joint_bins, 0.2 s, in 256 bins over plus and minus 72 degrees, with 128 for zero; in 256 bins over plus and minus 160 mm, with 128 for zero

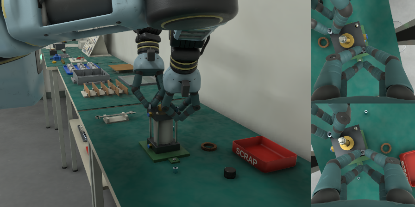R joints 106 49 -112 120 97 -52 83, 429 -74 121, 12 40 -91, 96 -27 0, 6, tips 18 -11 130, 19 11 131, -19 6 129, -19 -6 129. L joints 108 35 -112 113 -67 56 -128, 388 16 122, -11 -36 -93, -96 27 1, 5, tips 19 11 130, 19 -10 130, -19 -5 129, -19 6 129. Torso joints 657. Base. Camera 120 -714 359, 35 89 -29, 93 -36 -1

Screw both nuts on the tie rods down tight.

128 128 128 128 128 128 127 21 127 122 129 128 136 130 128 134 130 128 122 130 128 128 128 128 128 128 128 21 128 134 129 128 122 130 128 122 130 128 134 129 128 128 128 128
